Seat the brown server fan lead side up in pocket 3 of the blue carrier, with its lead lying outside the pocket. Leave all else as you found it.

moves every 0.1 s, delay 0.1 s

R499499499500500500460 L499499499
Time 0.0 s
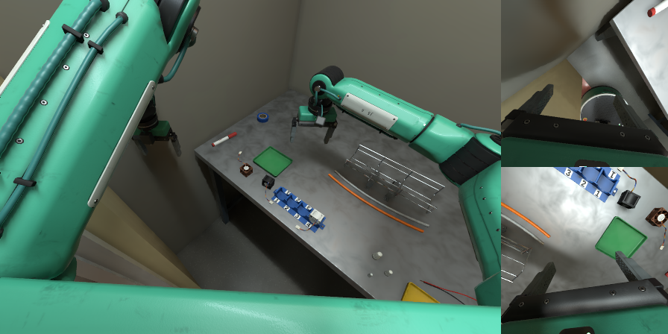C550 R551622381500600500400500504110e615574313 L421626372500600500600500495110e470511321

R497500499500503499460
R494501499501507498460
R490503499501511498475
R487504498501515497500
R485505498502517496500
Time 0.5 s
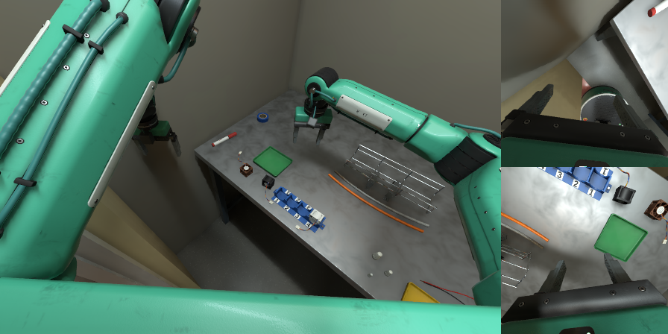C550 R548624381503600500401503517064e614575315 L421626372500600500600500495110e470511321

R484504499502518496500
R484504498501518497500
R484505498501518496500
R484505498502518496500
R484505498502518496500
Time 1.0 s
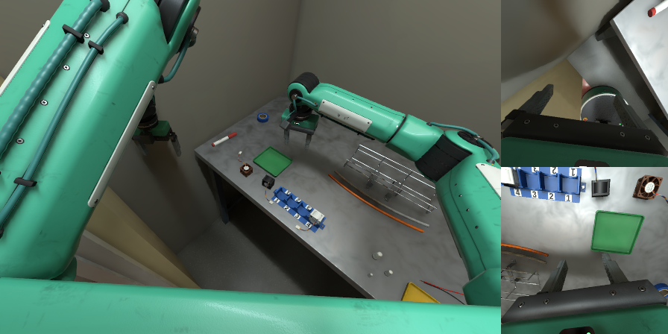C550 R540627381510599501413509548064e606576318 L421626372500600500600500495110e470511321

R485505498502519496500
R485505498501518496500
R484505498501518497500
R484505498502518497500
R484505498502518496500
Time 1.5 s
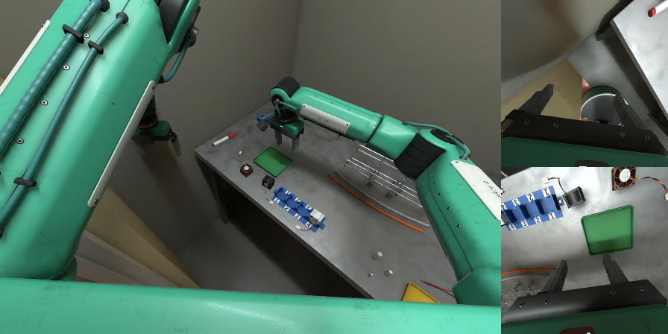C550 R532630380517598499435512575064e597578322 L421626372500600500600500495110e470511320

R485505497501518496500
R485505497501518496500e479497507
R485504498502518496500e480494507
R484503498502518497500e479494507
R484505497502518497500e480493506
